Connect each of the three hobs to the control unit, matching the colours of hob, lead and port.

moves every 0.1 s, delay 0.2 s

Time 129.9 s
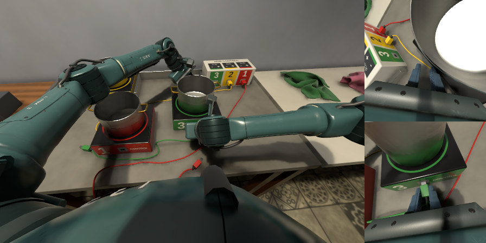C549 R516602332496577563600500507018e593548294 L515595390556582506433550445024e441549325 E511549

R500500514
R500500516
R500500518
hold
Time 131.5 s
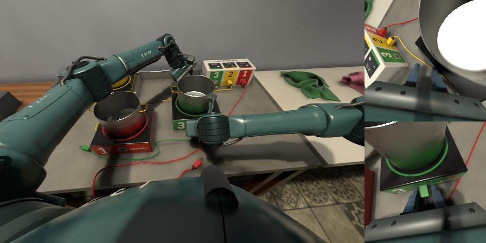C549 R516602334496577564600500506034e593549294 L515591391556583504432548445035e443548325 E511549

R501481486 L492466501483474505500
R501467479499500502500e507482499 L494465500480467506500
R504457475498499503500e513475496 L495467500479464507500
R515452475497497505500 L496467500479462507500
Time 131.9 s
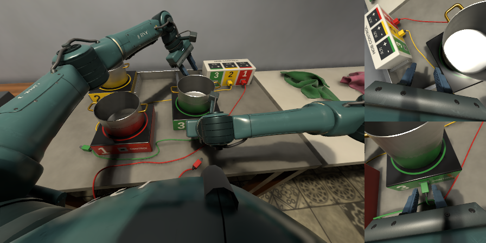C549 R517596329495576564600500507034e593547293 L511577392551586504451533419045e444539326 E511549

R529455477496496508500 L497469500481462507500
R539461480495496509500 L498471499482461507500
R546465481495496510500 L497471498483460507500
R550473480495495511500 L496473495484461507500
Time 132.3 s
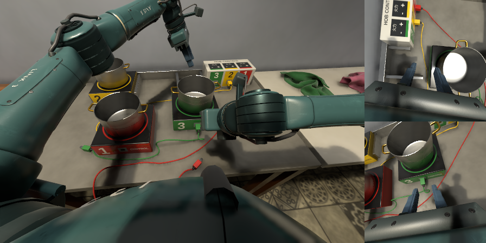C549 R525577319485578561599510511034e605538287 L509563392541591503502502400045e451529325 E511549

R553480479494495511500 L494475491485460508500
R556488478494495511500 L492478485487459508500
R556494479494495511500 L490483480488459508500
R557499479494496510500 L486488477489458508500
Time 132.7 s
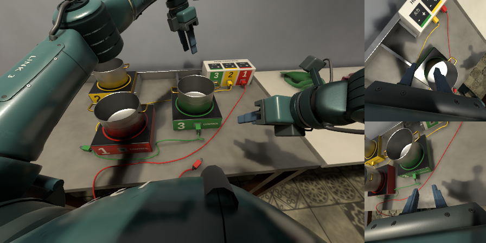C549 R546567310469579553595526516034e629536256 L507552388529596502558484420045e460520322 E511549

R557502478494496510500 L487492475490458507500e471487499
R557505477494495509500 L486497473491457507500
R555507478494495508500 L486500471492457508500
R549508481495496506500 L486504470493457508500
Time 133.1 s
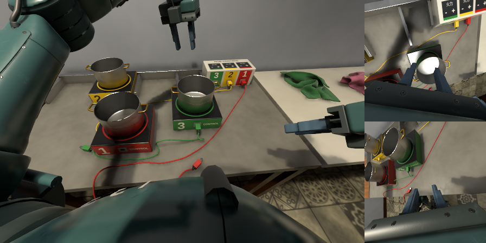C549 R570566301454577543589542519034e635537218 L502547379518598502594483471045e448515322 E511549

R541508484497497505500e493501476 L486507470495458507500
R529507488498498503500e496504485 L486516472496459507500
R519504493499499502500 L489522477497462507500
R510502497 L493523487498471506500
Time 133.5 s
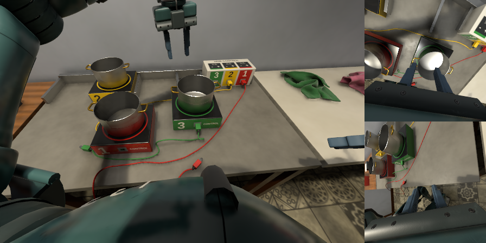C549 R590569293445575536583551521034e631535200 L496549366507600501594493532045e436511321 E511549

L497519496499481504500
L500511500499491502500
hold
L500500500500500500500
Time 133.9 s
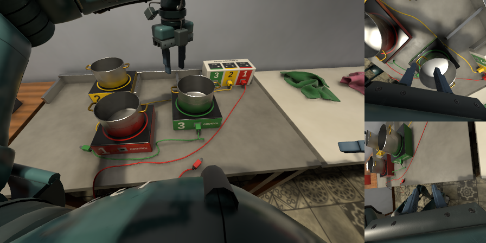C549 R594570292444574536582553521034e630536198 L494558361500600500576500565045e432512320 E511549

hold
hold
hold
hold
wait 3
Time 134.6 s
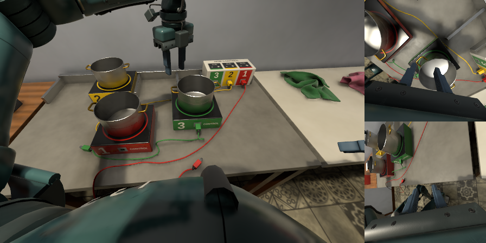C549 R594570292444575536583552521034e630536198 L494558361500600500576500565045e432512320 E511549

B499501503
B497502512
B495503526
B492504539
B489505551
R499500500 B486506561
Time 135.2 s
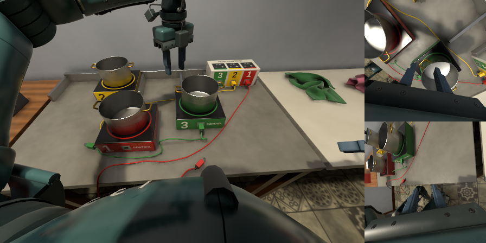C549 R593570292444575536583552521034e630536198 L494558361500600500576500565045e432512320 E511549

B484507569
B483508574
B483508577
B483508578
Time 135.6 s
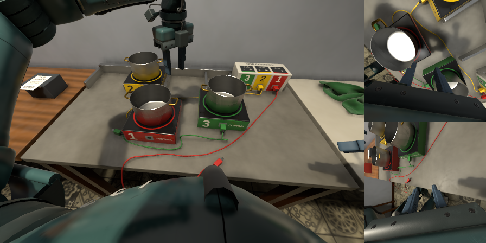C549 R593570292444575536583552521034e630536198 L494558361500600500576500566045e432512320 E511549

B483507574
B485507568
B486506562
B488505553
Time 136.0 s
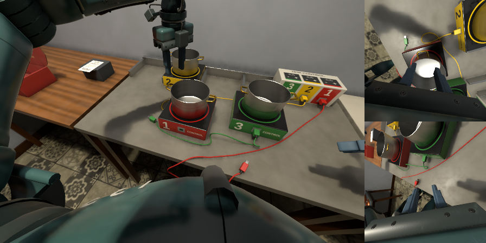C549 R593570292444575535583552521034e631536198 L494558361500600500576500565045e433512320 E511549

B491504540
B494503528
B497502514
hold
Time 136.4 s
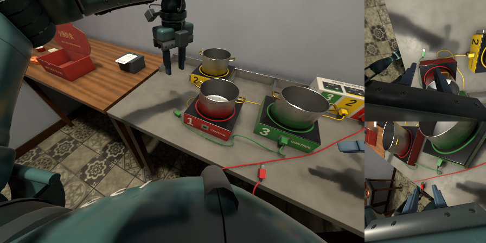C549 R593570292444575535583552521034e631536198 L494558361500600500576500565045e432512321 E511549

hold
hold
hold
hold
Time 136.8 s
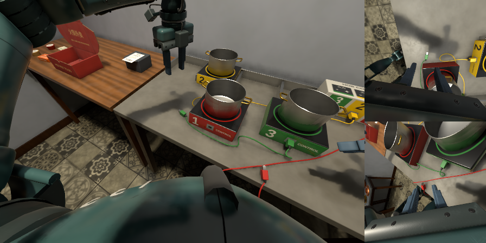C549 R593570292444575536583552521034e630536198 L494558361500600500576500565045e432512320 E511549

hold
hold
hold
hold
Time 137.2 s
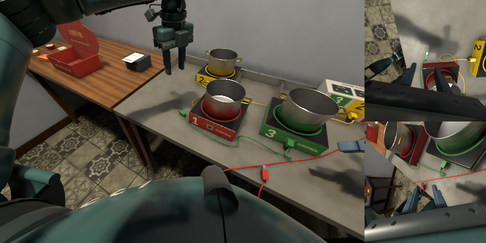C549 R593570292444575536583552521034e630536198 L494558361500600500576500565045e432512320 E511549

hold
hold
hold
hold
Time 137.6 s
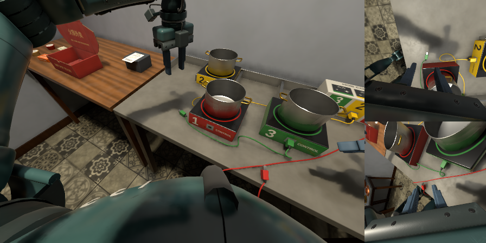C549 R593570292444575536583552521034e630536198 L494558361500600500576500565045e432512320 E511549

hold
hold
hold
hold
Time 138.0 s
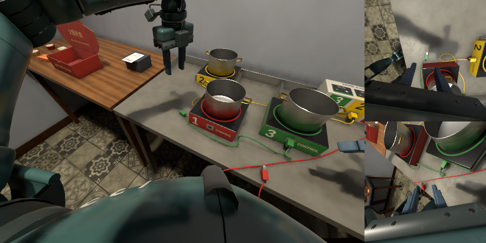C549 R593570292444575536583552521034e630536198 L494558361500600500576500565045e432512320 E511549

hold
hold
hold
hold
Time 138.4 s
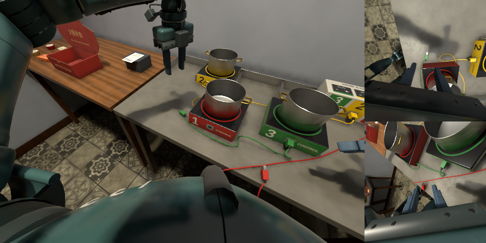C549 R593570292444575536583552521034e630536198 L494558361500600500576500565045e432512320 E511549

hold
hold
hold
hold
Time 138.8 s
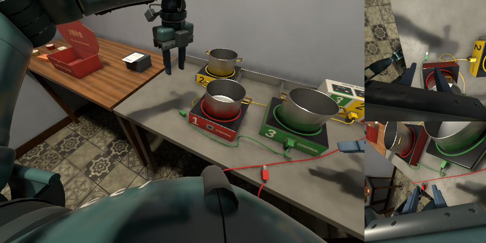C549 R593570292444575536583552521034e630536198 L494558361500600500576500565045e432512320 E511549

L501508499
L501518498
L501530497
L502538497
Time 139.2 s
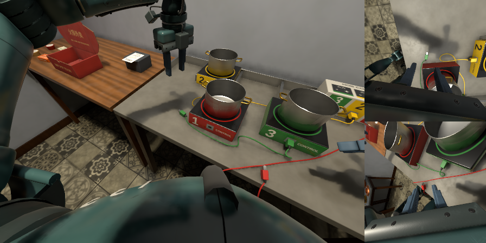C549 R593570292444575536583552521034e630536198 L494561361500600500576500565045e432513321 E511549

L503545496500499500500
L504547495
L503542496
L502534497500500499500
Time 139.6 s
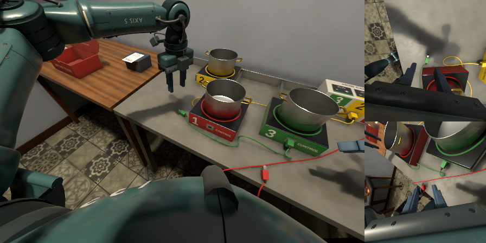C549 R593570292444575536583552521034e630536198 L495578359499600500575501566045e431519322 E511549

L502525497
L501517498
L501508499
L500503500
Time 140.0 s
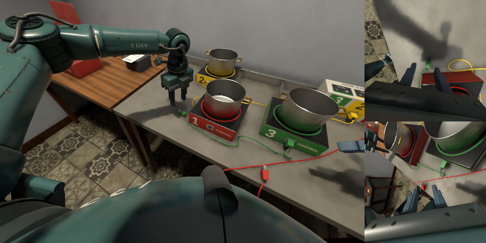C549 R593570292444575536583552521034e630536198 L496591358500600500575500566045e431526324 E511549

hold
hold
R493506500495501498508
R485512500489502495500
R478517500483504491500
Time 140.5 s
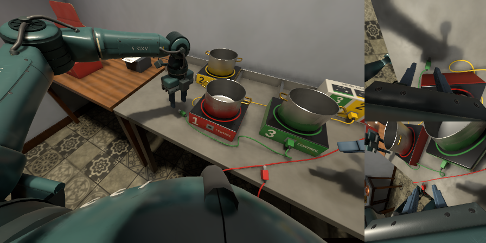C549 R593570292444575536583552521034e630536198 L496592358500600500575500566045e431527324 E511549

R476520499478506487500
R475521498475508484500
R476521498474509483500
R475520498475510482500
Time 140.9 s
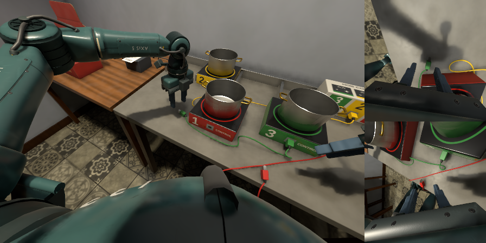C549 R585577292455587519589545505042e634536211 L496592358500600500575500566045e431527324 E511549

R475520498477510481500
R476517498481508482500e488504564
R479515499485506486500
R483512500491504492500
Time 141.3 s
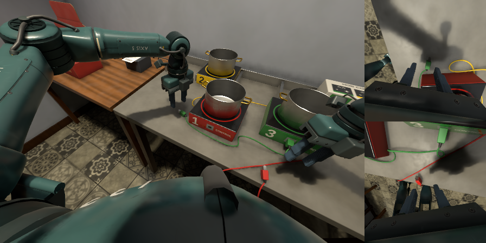C549 R575586291481598490597517480042e634540240 L496592358500600500575500566045e431527324 E511549

R486509500496502497500
R492505500
hold
hold
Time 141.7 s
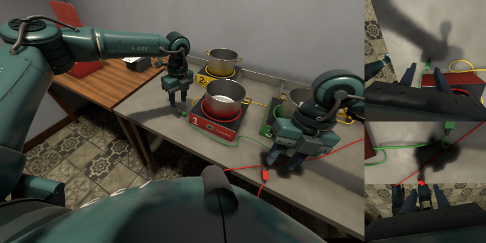C549 R567591291493597476596500473042e629542256 L496592358500600500575500566045e431527324 E511549

hold
hold
R498510499505497499492
R496520498510493498500
R495526497511492497500
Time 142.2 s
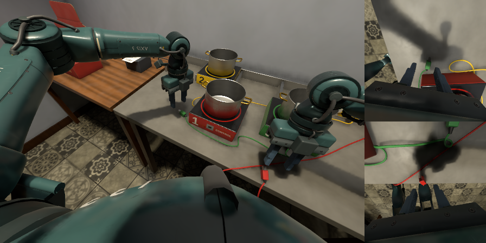C549 R567591291493597476596500473042e629542257 L496592358500600500575500566045e431527324 E511549

R496526498508494498500
R497524498505497499500
R499519499
R500511500
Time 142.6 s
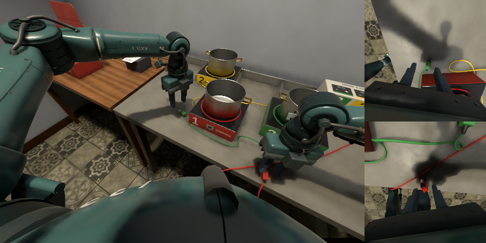C549 R565601290498599489598500482034e629546255 L496592358500600500575500566045e431527324 E511549

hold
R500500500
R500499500500500500466
hold
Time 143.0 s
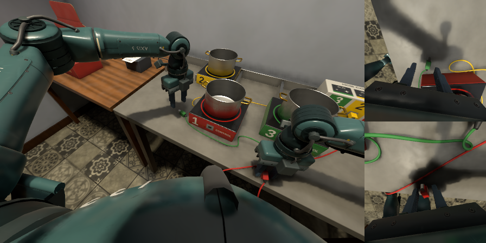C549 R565606290498600490599500483034e629548255 L496592358500600500575500566045e431527324 E511549

R500500500
hold
hold
hold
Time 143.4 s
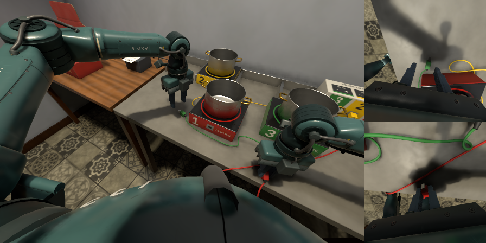C549 R565606290498600491599500483016e629548255 L496592358500600500575500566045e431527324 E511549

R500499500
R501491500
R503482499
R510474494499502501500
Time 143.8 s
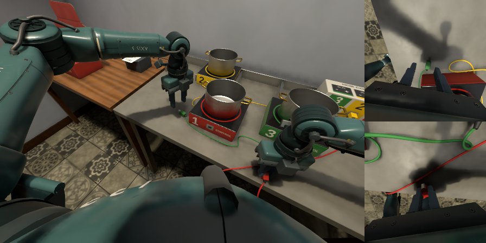C549 R565606290498600490599500483015e629548255 L496592358500600500575500566045e431527324 E511549

R519470489498506502500
R530474484497509503500
R536481481497512504500
R539486480496514505500
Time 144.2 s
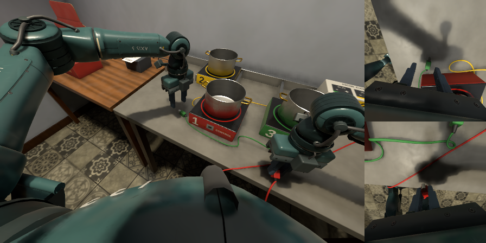C549 R569596287497599490598501479015e631543249 L496592358500600500575500566045e431527324 E511549

R540489480495515505500
R541492481494516505500
R542494483494516505500
R543497485494516505500
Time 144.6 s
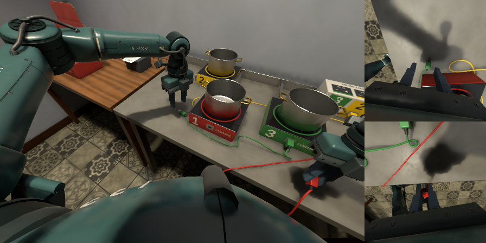C549 R585589279487598486591506460015e635539226 L496592358500600500575500566045e431527324 E511549

R543499487493516504500
R544502488492516504500
R544504489492516504500
R543508492492515504500
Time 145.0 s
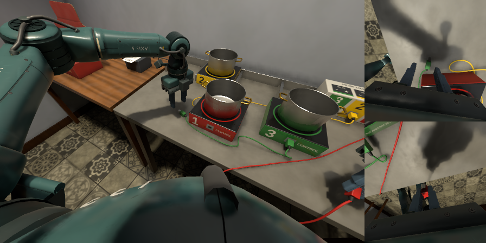C549 R603588272475595482578508438015e634536209 L496592358500600500575500566045e431527324 E511549

R542514495492514503500
R538522500493512502500
R533528504493511502500
R525531505495508501500
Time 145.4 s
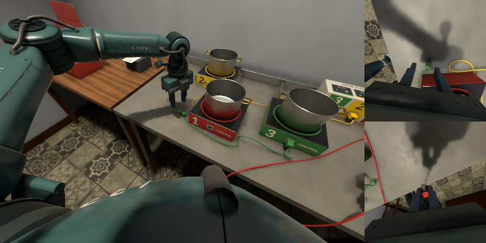C549 R622591268464591477562505422015e633536207 L496592358500600500575500566045e431527324 E511549

R516530504497504500500
R508524502499502500500
R503516501
R500508501
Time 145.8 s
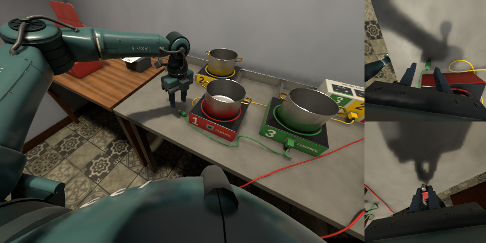C549 R633603270459588475552500415015e634538213 L496592358500600500575500566045e431527324 E511549

hold
R500501500
hold
hold
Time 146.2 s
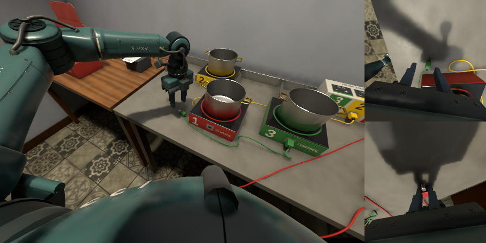C549 R633607270459588475551500414015e635539215 L496592358500600500575500566045e431527324 E511549

hold
hold
hold
hold
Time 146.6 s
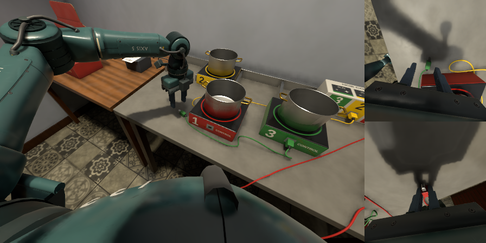C549 R633607270459588475551500414015e635539215 L496592358500600500575500566045e431527324 E511549

hold
hold
hold
hold
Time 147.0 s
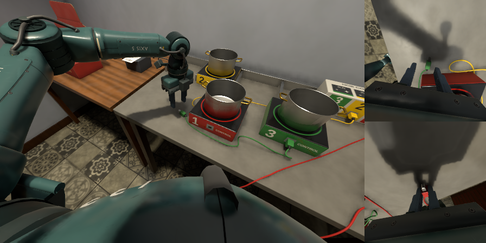C549 R633607270459588475551500414015e635539215 L496592358500600500575500566045e431527324 E511549

hold
R500501500500500499519
hold
hold
hold
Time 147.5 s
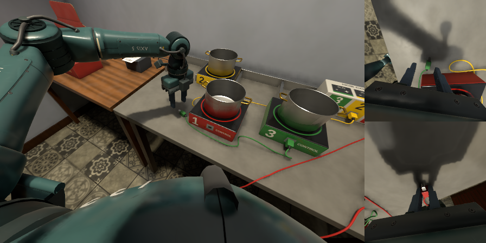C549 R633608270459588475551500414021e635539215 L496592358500600500575500566045e431527324 E511549

hold
hold
hold
hold
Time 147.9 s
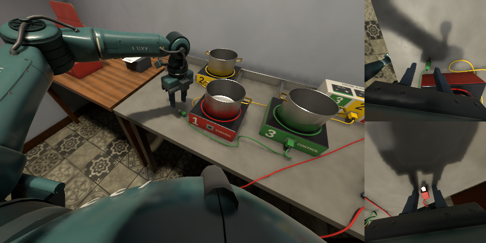C549 R633608270459588475551500414034e635539215 L496592358500600500575500566045e431527324 E511549

R502496501 L500504502500499500481
R506487504 L501512506
R510478507 L501523509500499500500
R513471509 L501532510500498500500
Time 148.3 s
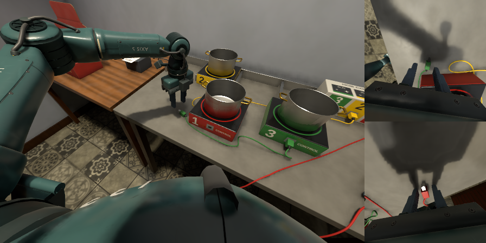C549 R634607270459588475551500414034e635539215 L496593359500600500574500567036e431528324 E511549

R514470509 L501533508
R511476507 L501525505
R507486504 L500515501500500500474
R503494501 L500506500
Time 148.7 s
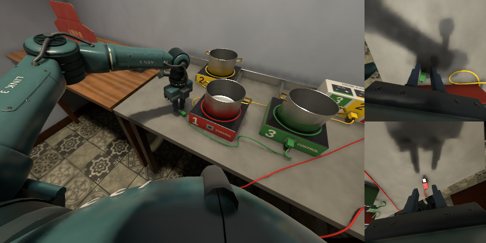C549 R639595274459588475551500414034e635539217 L497606363500600500573500568026e434534325 E511549

hold
hold
hold
hold
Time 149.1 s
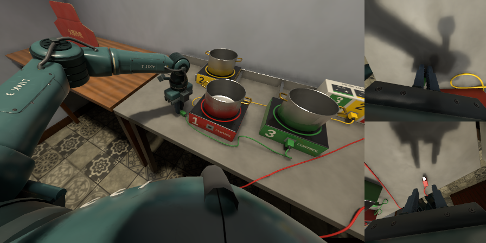C549 R640592274459588475551500414034e635539219 L497608363500600500573500568008e435536325 E511549

R496498501503498502500 L500496500
R486494504508494504500 L500486499501500500500
R476489508515488506500 L498477495503503500500
R468484511523482508500 L495472486507510501500
R465482512529479509500 L493474477511517504500e482475494
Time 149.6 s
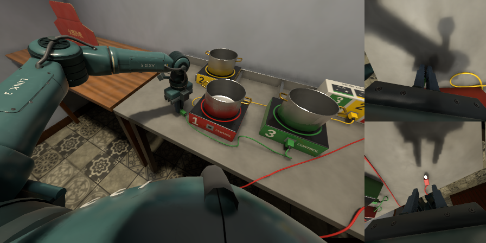C549 R638591275458588478555505416034e635539217 L497606363500600500573500568007e434535325 E511549

R464482512532477508500e495498474 L493478468516524506500e481471492
R465483512533477506500 L497484462519528508500e487474492
R465483513534477504500 L502488457519529510500
R465484512534478502500 L510493456516525510500
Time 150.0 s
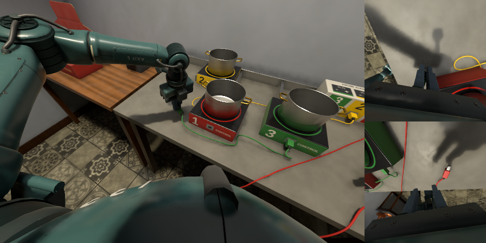C549 R624584280452587499573540445034e633536208 L494595354497599517587494549007e427525322 E511549

R464484513534479499500 L520498456511516507500
R465487513530482498500 L528501457506508504500
R468492512522487498500 L536500459502504501500
R474499511514492498500 L541498462500502498500
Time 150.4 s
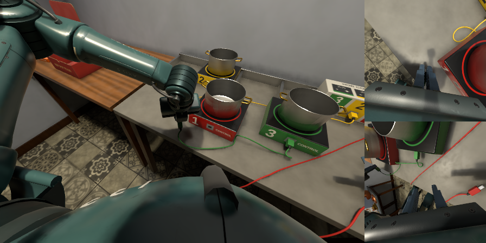C549 R608577286446580525582557497034e630536198 L499592335495591541599499515007e432517322 E511549

R481505509507497499500 L544495467499500494500e543499499
R488508506 L546493470498501489500e533500498
L548492472498501484500e526504498
L549492475498502480500e519508499
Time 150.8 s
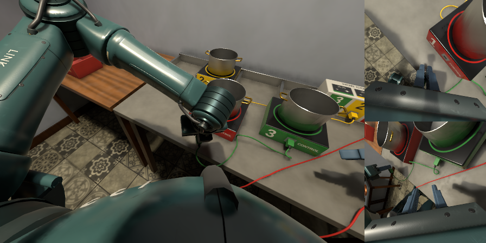C549 R597576290444575535583552521034e630536196 L515591319498590543599496512007e452517323 E511549

R500500500 L550492478498502477500e515511500
L552493481497502475500e512514501
L553495485495503474500
L554498489495503475500
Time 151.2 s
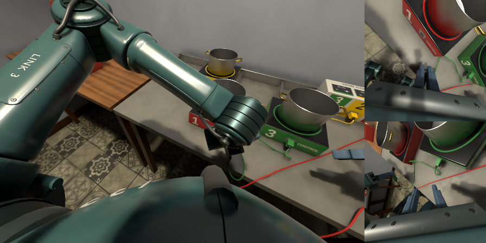C549 R596577291444575536583552521034e630536197 L536588308524588541595470510007e461520322 E511549

L555502492494503475500
L555504495494504476500e511537500
L554503496494504477500e512537497
L553500497495504479500e513545494
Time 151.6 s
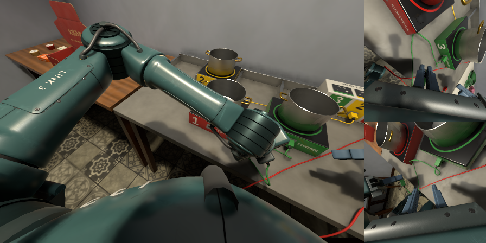C549 R596577291444575536583552521034e630536196 L559587303556576533578439510007e466531323 E511549

L549496497495503482500e513543492
L539494499496502487500e513531491
L528494500498502491500e511525491
L517495501499501495500e505518494
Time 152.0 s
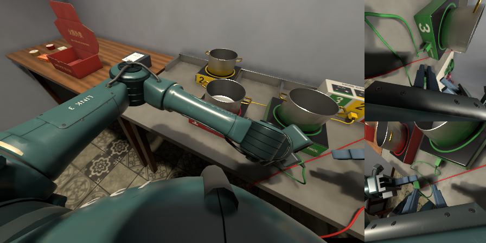C549 R596577291444575536583552521034e630536196 L581587301577559524558419512007e472548320 E511549

L507497501e501511497
L501499500500500499500e500504499
hold
hold
